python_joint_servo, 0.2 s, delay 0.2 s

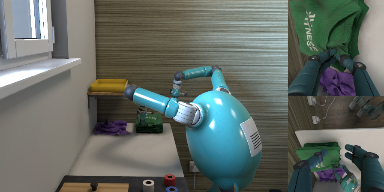R joints 139 87 -98 127 -71 75 117, 425 -198 193, 14 11 -98, -63 78 0, 45, tips 0 -31 146, 12 30 146, -12 30 147. L joints 125 41 -105 91 -94 32 -148, 598 -74 76, 36 -47 -81, -50 63 -59, 0, tips 0 7 146, 12 -5 148, -12 -4 147. Torso joints 402. Base. Camera -625 1473 702, 60 -77 -21, -79 -62 1
right.servo_j([2.420, 1.514, -1.702, 2.210, -1.238, 1.301, 2.037])
right.gripper.move(0.045)
right.move_thumb(0.000, -0.031, 0.146)
right.move_index(0.012, 0.030, 0.146)
right.move_middle(-0.012, 0.030, 0.147)
left.servo_j([2.178, 0.719, -1.825, 1.587, -1.641, 0.556, -2.578])
left.gripper.move(0.000)
left.move_thumb(0.000, 0.007, 0.146)
left.move_index(0.012, -0.005, 0.148)
left.move_middle(-0.012, -0.004, 0.147)
torso.move(0.402)
base.move(0.000, 0.000, 0.000)

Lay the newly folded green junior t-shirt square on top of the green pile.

left.servo_j([2.204, 0.733, -1.797, 1.585, -1.584, 0.594, -2.621])
left.move_thumb(0.000, -0.017, 0.132)
left.move_index(0.012, 0.016, 0.137)
left.move_middle(-0.012, 0.014, 0.137)
